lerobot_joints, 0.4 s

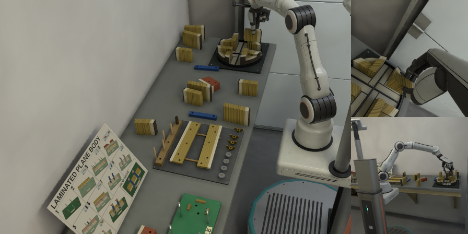R joints 55 29 76 -41 53 34, 450 -653 1033, 0 2 -100, 2 -100 -2, 22, tips 22 46 176, 33 88 177, 9 89 177, -14 61 79, -31 59 72. Torso joints 496. Base. Camera 147 1249 2164, 30 -67 -68, -94 -32 -9
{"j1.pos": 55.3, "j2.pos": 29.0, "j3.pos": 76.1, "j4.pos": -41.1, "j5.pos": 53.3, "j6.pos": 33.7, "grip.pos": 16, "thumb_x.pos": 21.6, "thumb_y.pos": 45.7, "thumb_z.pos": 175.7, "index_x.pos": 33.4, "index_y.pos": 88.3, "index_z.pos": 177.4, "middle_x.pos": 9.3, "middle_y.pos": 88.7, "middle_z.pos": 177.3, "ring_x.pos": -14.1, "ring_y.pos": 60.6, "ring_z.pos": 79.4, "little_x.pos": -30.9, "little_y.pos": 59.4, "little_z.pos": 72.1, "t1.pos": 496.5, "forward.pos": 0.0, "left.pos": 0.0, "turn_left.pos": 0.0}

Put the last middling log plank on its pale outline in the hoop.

{"j1.pos": 56.1, "j2.pos": 32.3, "j3.pos": 74.3, "j4.pos": -41.9, "j5.pos": 51.4, "j6.pos": 36.1, "grip.pos": 5, "thumb_x.pos": 23.0, "thumb_y.pos": 56.3, "thumb_z.pos": 173.2, "index_x.pos": 32.4, "index_y.pos": 82.8, "index_z.pos": 175.6, "middle_x.pos": 9.1, "middle_y.pos": 84.4, "middle_z.pos": 175.8, "ring_x.pos": -14.4, "ring_y.pos": 61.0, "ring_z.pos": 79.0, "little_x.pos": -30.3, "little_y.pos": 59.3, "little_z.pos": 72.0, "t1.pos": 496.6, "forward.pos": -0.1, "left.pos": 0.0, "turn_left.pos": 0.0}
